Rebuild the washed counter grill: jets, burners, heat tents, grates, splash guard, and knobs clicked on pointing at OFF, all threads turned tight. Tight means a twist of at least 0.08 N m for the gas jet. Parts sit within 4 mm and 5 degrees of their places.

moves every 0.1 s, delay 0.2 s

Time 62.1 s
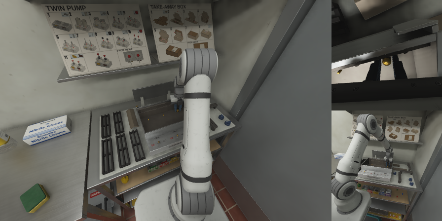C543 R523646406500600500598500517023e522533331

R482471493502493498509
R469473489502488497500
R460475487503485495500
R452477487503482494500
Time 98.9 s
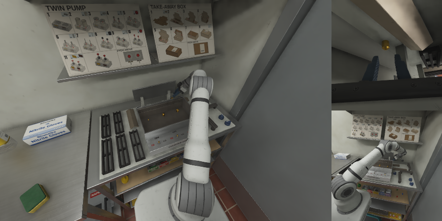C543 R519644452436576510486500401032e538569360

hold
R498507501
R497514503
R496520503
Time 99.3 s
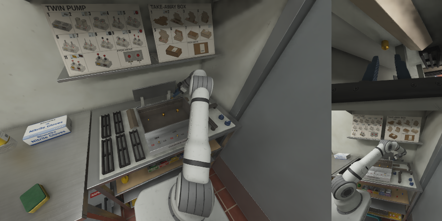C543 R519644452436576510485500401032e538569361

R496519502
R496516500
R496513500500500500468
R498507500
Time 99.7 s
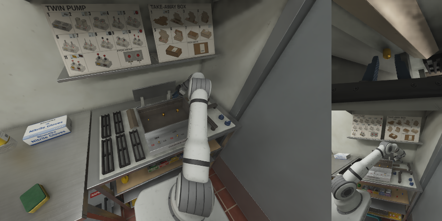C543 R517652452436576509485500401032e538573363

hold
hold
R500500500
hold
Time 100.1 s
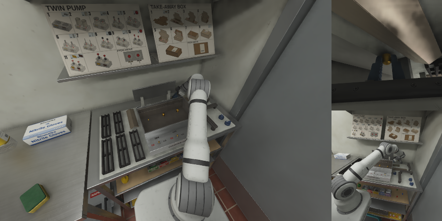C543 R516654452436576509485500401017e538574363

R500498499
R501491498
R504482494499500500500
R510473485498500500500
R513468475497500500500
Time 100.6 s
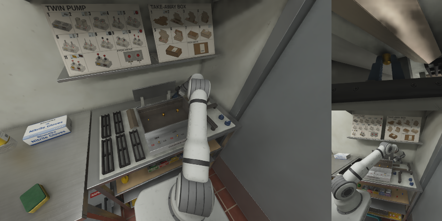C543 R517652452436576509485500401017e538571362

R509463466496500501500
R500461462496500501500
R487459458
R476459455
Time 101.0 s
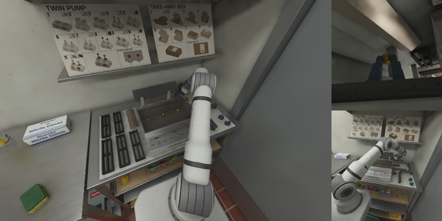C543 R520639441436576507485496401017e538557353

R468463452499500501500
R464471450
R462481448500499501500
R460490446501499500500
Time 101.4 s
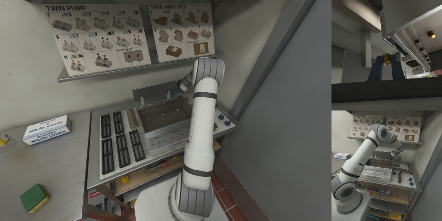C543 R510624424435576506484494401017e532538336

R459502446502499500500
R459512449502499500500
R457522454502499500500
R457528460502500499500
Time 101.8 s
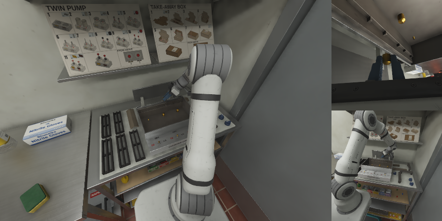C543 R494622403435576507485496401017e524527320

R460530469
R466528478501500499500
R474522487501500500500
R481516491501500500500
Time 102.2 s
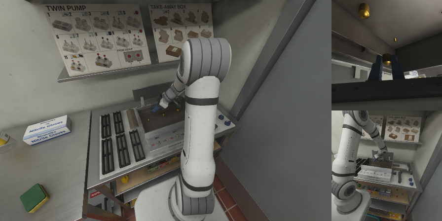C543 R477633388436576509485499401017e518525316

R490508495
hold
R500500501
hold
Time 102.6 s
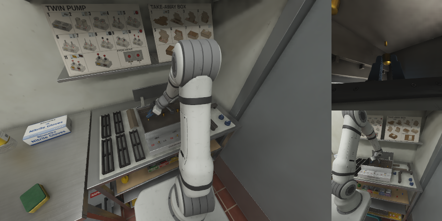C543 R471639385436577509485500401017e516526317

hold
R502505500
R503510500
R502513500
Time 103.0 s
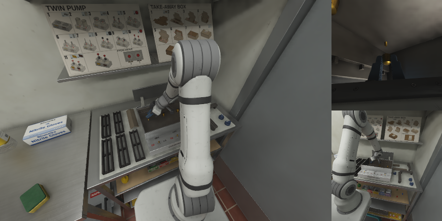C543 R471639385436577509485500401017e516526318

R501512500
R500512500
R500511500
R500507500
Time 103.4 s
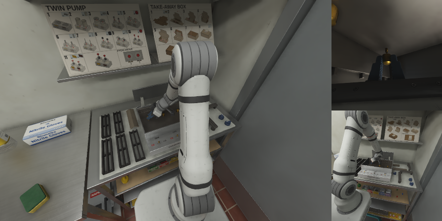C543 R471644385436577509485500401017e515528322

hold
hold
R500501501501500500510
R500501501501500500506
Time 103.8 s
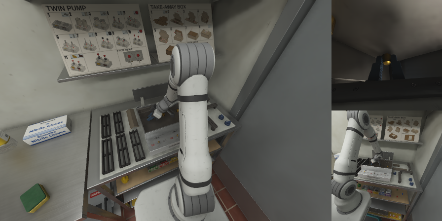C543 R471646385436576509485499401017e515529323

hold
R500500500
R500498499501498498500
R500497500504495494500
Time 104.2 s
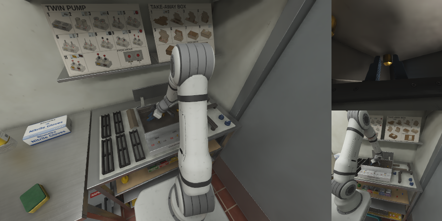C543 R471646385436576510485500401023e515529323

R499498500507489489500
R499500500510482484500
R499501500512476480500
R500502500513471476500
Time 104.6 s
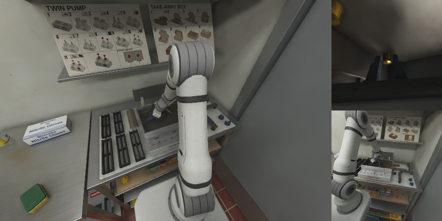C543 R471646385446584508500509400023e513527321

R500502499511468475500
R500502499508466475500
R501502500505468477500
R501501500503471479500
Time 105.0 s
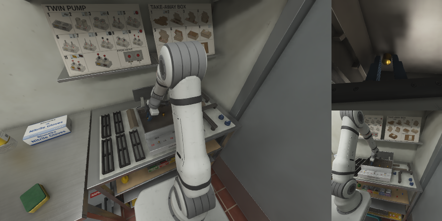C543 R471647385474596503546515412023e507527319

R501501500502476483500
R501500500500482487500
R501500500500489492477
R501500500500495497500
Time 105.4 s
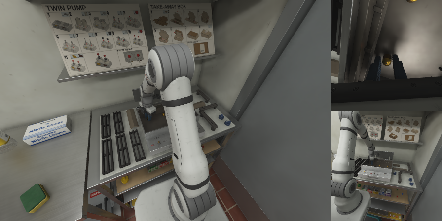C543 R471647385497600500575502434023e501529320

R500500499
hold
hold
hold
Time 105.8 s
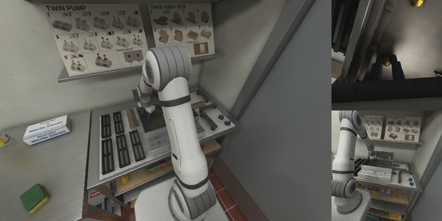C543 R471647385500600500578500438017e500529320

R499500500500513500500
R499500500500537500500
R499500500500556500500
R499500500500564500500
R499500500500566500500
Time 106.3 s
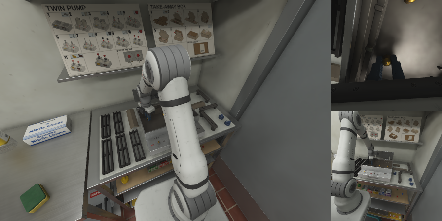C543 R471647385500600500555500417017e500529320

R499500500500566500500
R499500500500566500500
R499500500500565500500
R499500500500565500500
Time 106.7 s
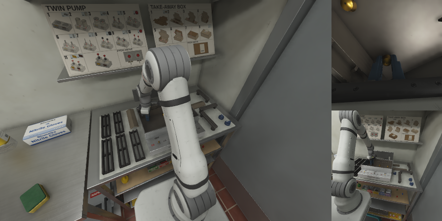C543 R471647385500600500470500405017e500529320

R499500500501566500500
R499500500501566500500
R499500500500566500500
R499500500500566500500
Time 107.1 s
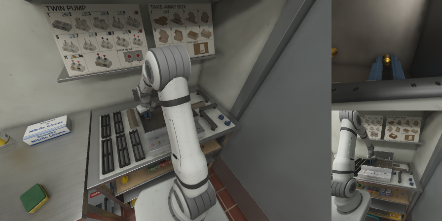C543 R471647385500600500407500464017e500529320

R499500500501566500500
R499500500501565500500
R500500500500565500500
R500500500500565500500
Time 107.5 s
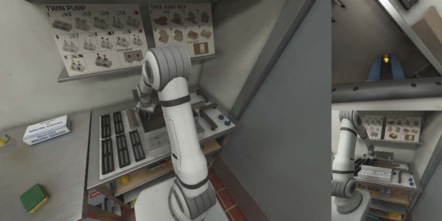C543 R471647385500600500414500551017e500529320

R500500500501566500500
R500500500501565500500
R500500500500565500500
R500500500500565500500
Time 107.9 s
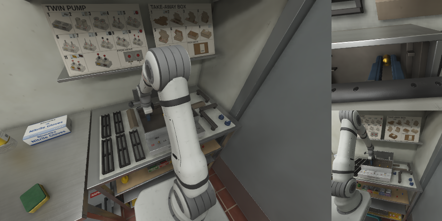C543 R471647385500600500486500599017e500529320

R500500500501565500500
R500500500501552500500
R500500500500528500500
hold
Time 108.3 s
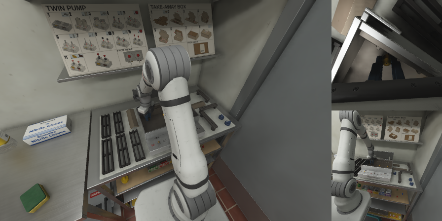C543 R471647385500600500567500574017e500529320

hold
R500500500500500500510
R500500500500500500506
hold
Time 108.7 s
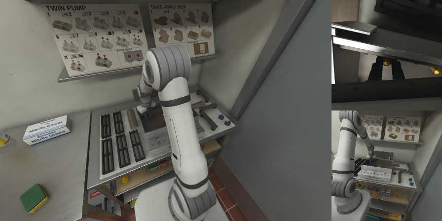C543 R471647385500600499577501563017e500530320

hold
R500500500500496500500
R500500500500475500500
R500500500500452500500
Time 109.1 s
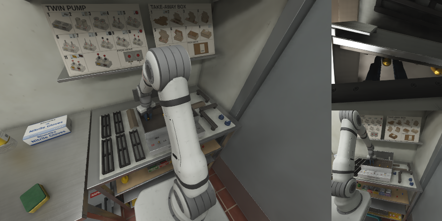C543 R471647385500600499577501563023e500530320

R500499500500438500500
R500499499500436500500
R500499500500435500500
R500500500500435500500
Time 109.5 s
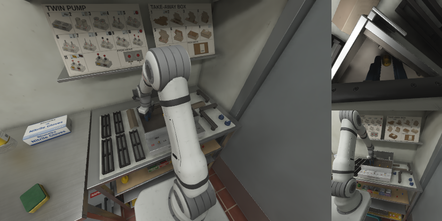C543 R471647385500600500523500597023e500529320

R500500500500435500500
R500500499500435500500
R500500500500435500500
R500500500499435500500
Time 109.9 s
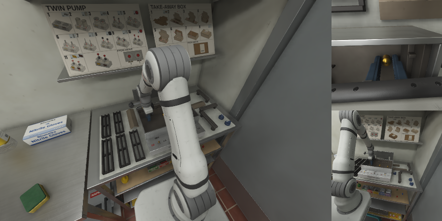C543 R471647385500600500439500579023e500529320

R500500500499435500500
R500499500500435500500
R500499500500435500500
R500500500500435500500
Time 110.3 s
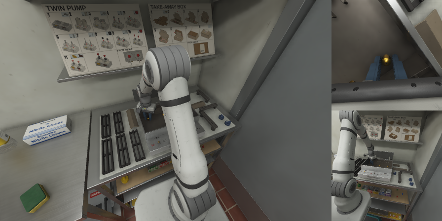C543 R471647385500600499400500502023e500529320

R500500500500435500500
R500500500500435500500
R500499499500435500500
R500500500500435500500
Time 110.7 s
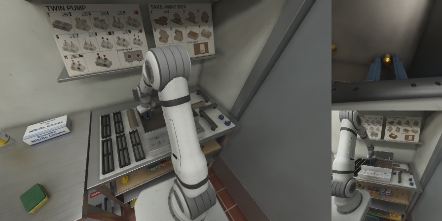C543 R471647385500600500436500423023e500529320

R500500500500435500500
R500500500500435500500
R500499500500435500500
R500499500500439500477
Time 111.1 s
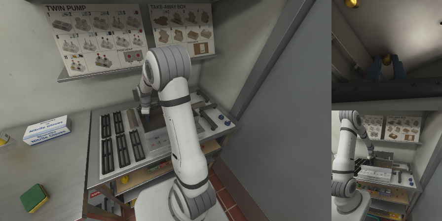C543 R471647385500600500520500402023e500529320

R500500500500460500500
R500500500500483500500
hold
hold
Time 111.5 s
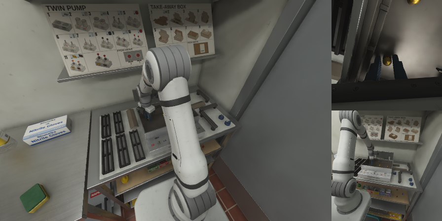C543 R471647385500600499578500437018e500529320

hold
R500500500500505500500
R500500500500525500500
R500500500501548500500
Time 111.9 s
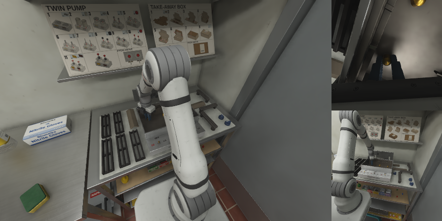C543 R471647385500600499577500436016e500529320

R500500500501562500500
R500500500500565500500
R500500500500565500500
R500500500500565500500
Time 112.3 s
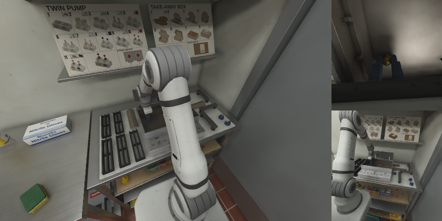C543 R471647385500600500513500401016e500529320

R500500500500565500500
R500500500500565500500
R500500500500565500500
R500500500500565500500
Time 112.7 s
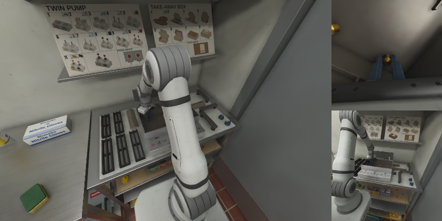C543 R471647385500600500431500428016e500529320

R500500500500565500500
R500500500500565500500
R500500499500565500500
R499500499500565500500
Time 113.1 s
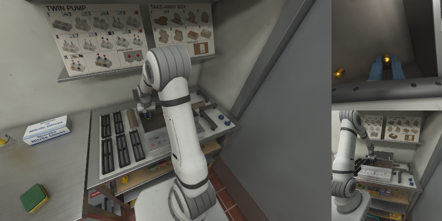C543 R471647385500600500400500508016e500530320

R499500499500565500500
R499500500500565500500
R499500500500565500500
R499500500500565500500
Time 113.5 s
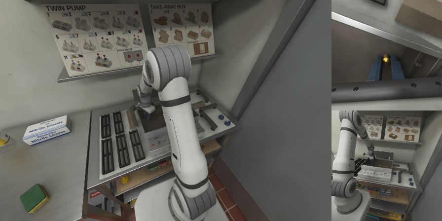C543 R471647385500600500444500583016e500529320

R499500500500565500500
R499500500500565500500
R499500500500565500500
R499500500500561500500
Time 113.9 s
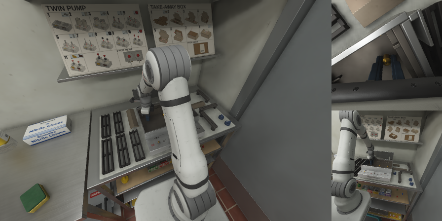C543 R471647385500600500530500595016e500529320

R499500500500540500500
R499500500500517500500
hold
hold
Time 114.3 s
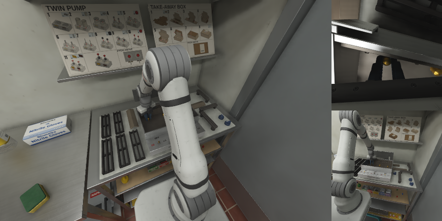C543 R471647385500600500577500563016e500529320

R499500500500499500510
R499500500500499500507
hold
hold
R500499500500496500500
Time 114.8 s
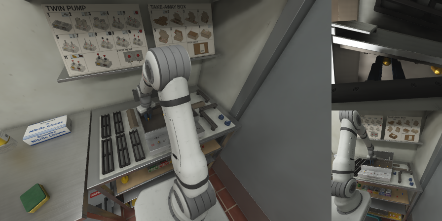C543 R471647385500600500577500563023e500529320

R500499500500475500500
R500500500500452500500
R500500500500438500500
R501500500500436500500
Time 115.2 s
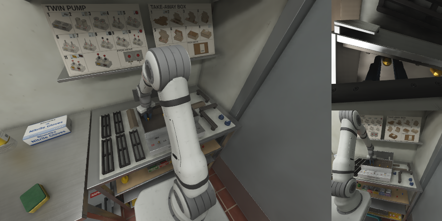C543 R471647385500600500562500578023e500529320

R500500500500435500500
R500500500500435500500
R500500500500435500500
R500499500500435500500
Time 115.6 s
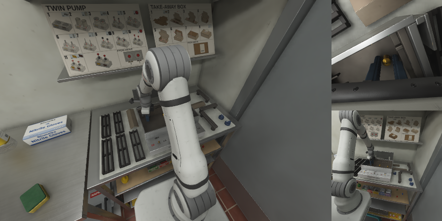C543 R471647385500600500490500600023e500529320

R500499500499435500500
R500499500500435499500
R500500500500435500500
R500500499500435500500
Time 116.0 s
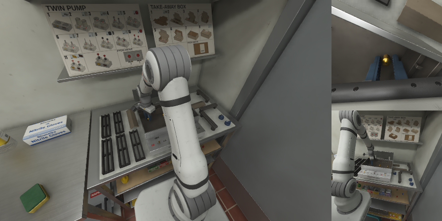C543 R471647385500600500411500545023e500529320

R501500500500435500500
R500500500500435500500
R500500500500435500500
R500500500500435500500
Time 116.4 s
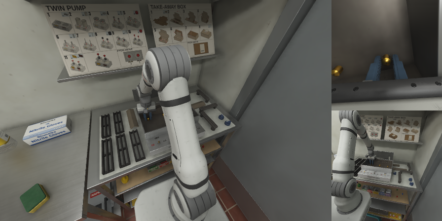C543 R471647385500600500409500458023e500529320

R500500500500435499500
R500499500500435499500
R500499499500435500500
R500499500500435500500
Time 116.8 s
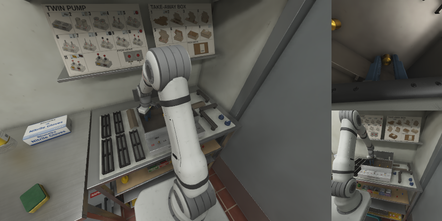C543 R471647385500600500476500403023e500529320

R501500500500435500500
R500500500500439500477
R500500500500460500500
R500500500500483500500
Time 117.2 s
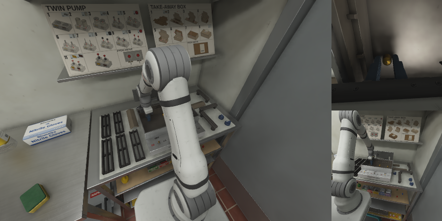C543 R471647385500600500561500420023e500529320

hold
hold
hold
R500500500500504500500
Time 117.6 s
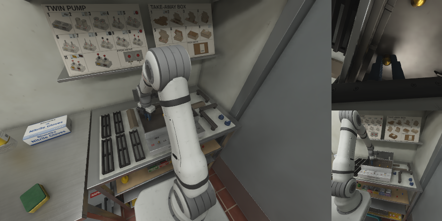C543 R471647385500600500578500438017e500529320

R500500500500525500500
R500500500500548500500
R500500500500562500500
R500500500500565500500
R500500500500565500500
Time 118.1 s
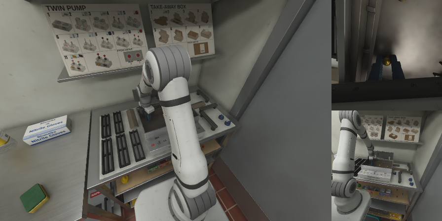C543 R471647385500600500545500411017e500529320

R500500500500565500500
R500500500500565500500
R500500500500565500500
R500500500500565500500
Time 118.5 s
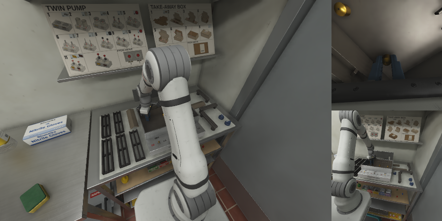C543 R471647385500600500459500409017e500529320

R500500500500565500500
R500500500500565500500
R500500500500565500500
R500500500500565499500
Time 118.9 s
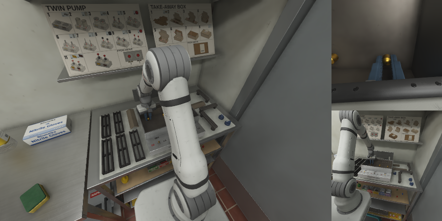C543 R471647385500600499403499475017e500530320

R499500500500565499500
R499500500500565499500
R499500500501565500500
R499500500501565500500
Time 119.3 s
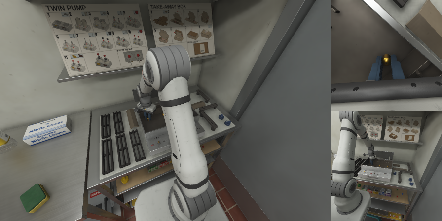C543 R471647385500600499420500560017e500530320

R499500500500565500500
R499500500500565500500
R499500500501565500500
R499500500501565500500
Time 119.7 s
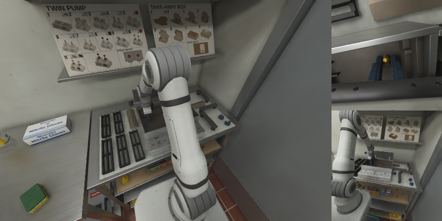C543 R471647385500600499497501600017e500530320

R499500500500561500500
R499500500500540500500
hold
R499500500500503500500
